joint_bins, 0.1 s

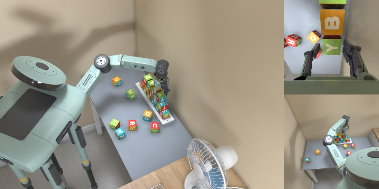R joints 6 113 94 76 67 92 -132, 636 -422 184, 0 1 -100, 76 -65 0, 68. Torso joints 606. Camera -559 -819 1620, 60 27 -75, 39 -92 -1

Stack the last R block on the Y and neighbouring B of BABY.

125 131 122 132 127 132 128 144 129
